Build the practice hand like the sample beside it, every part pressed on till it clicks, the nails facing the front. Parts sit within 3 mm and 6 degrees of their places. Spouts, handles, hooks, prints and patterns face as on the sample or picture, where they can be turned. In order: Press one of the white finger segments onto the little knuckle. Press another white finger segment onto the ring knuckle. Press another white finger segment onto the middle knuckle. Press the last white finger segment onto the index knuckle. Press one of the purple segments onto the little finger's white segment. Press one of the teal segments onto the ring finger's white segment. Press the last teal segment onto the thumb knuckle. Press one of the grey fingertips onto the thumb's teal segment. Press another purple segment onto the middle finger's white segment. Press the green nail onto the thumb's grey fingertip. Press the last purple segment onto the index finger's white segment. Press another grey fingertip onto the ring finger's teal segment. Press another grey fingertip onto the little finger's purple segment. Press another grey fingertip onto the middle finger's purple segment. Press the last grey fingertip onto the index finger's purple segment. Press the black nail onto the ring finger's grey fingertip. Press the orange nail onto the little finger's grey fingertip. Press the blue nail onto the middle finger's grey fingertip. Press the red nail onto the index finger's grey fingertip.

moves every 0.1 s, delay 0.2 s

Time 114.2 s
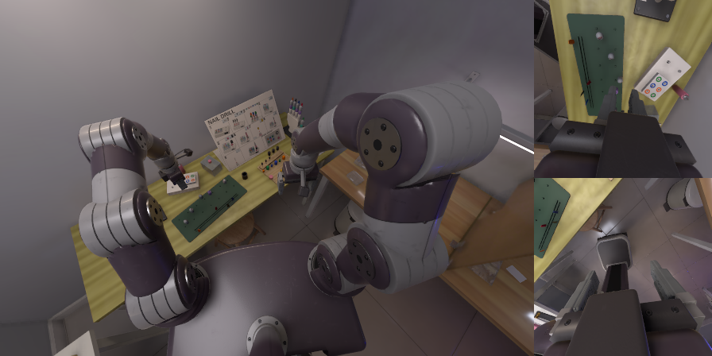C557 R523642332500600500599500514094e537534286 L413682363499600500438500578025e429573321

L521526511
L511529506
L505530502
L501528500
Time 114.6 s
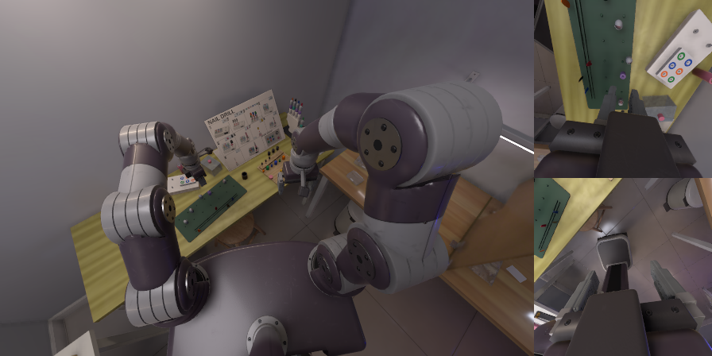C557 R523643332500600500599500514094e537534286 L425692369500600500438500578025e435583327

L499526500
L500523499
L500516499
L500508499
